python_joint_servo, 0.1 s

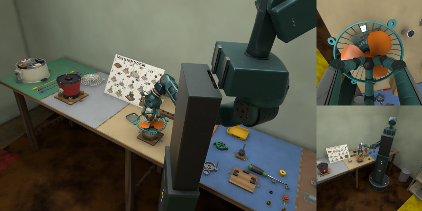R joints -117 45 61 38 -94 112, -228 453 940, 1 -1 -100, 98 22 1, 18, tips 0 -19 151, 15 8 151, -15 8 152. Torso joints 714. Base. Camera -268 -605 1747, 5 83 -56, 100 -1 7
arm.servo_j([-2.045, 0.785, 1.072, 0.669, -1.640, 1.949])
arm.gripper.move(0.018)
arm.move_thumb(0.000, -0.019, 0.151)
arm.move_index(0.015, 0.008, 0.151)
arm.move_middle(-0.015, 0.008, 0.152)
torso.move(0.714)
base.move(0.000, 0.000, 0.000)

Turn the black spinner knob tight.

arm.servo_j([-2.077, 0.672, 1.302, 0.479, -1.455, 2.416])
arm.gripper.move(0.003)
arm.move_thumb(0.000, -0.001, 0.141)
arm.move_index(-0.008, -0.005, 0.136)
arm.move_middle(0.009, -0.005, 0.136)
